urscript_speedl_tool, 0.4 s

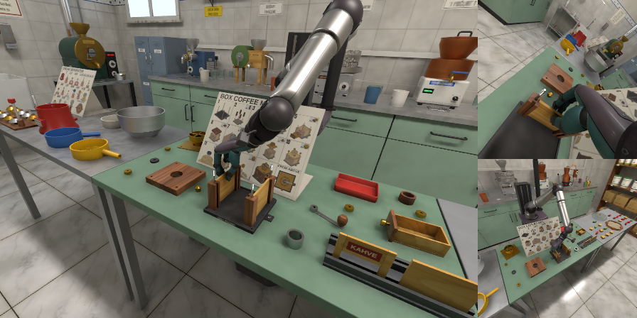R -24 330 549, -5 100 3, -86 -6 51, 2, tips 16 39 124, 24 56 125, 6 56 125, -10 40 61, -19 36 57. Base. Camera 419, 2 45 89, 100 -4 0

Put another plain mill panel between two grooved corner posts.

speedl(in_tool([-0.001, 0.000, 0.001, 0.00, 0.00, 0.00]), a=5)
rq_move(238)
set_thumb([-0.002, -0.029, 0.007])
set_index([0.002, 0.018, 0.003])
set_middle([0.001, 0.018, 0.004])
set_ring([0.000, 0.000, 0.000])
set_little([0.000, 0.000, 0.000])
set_base([0.000, 0.000, 0.000])
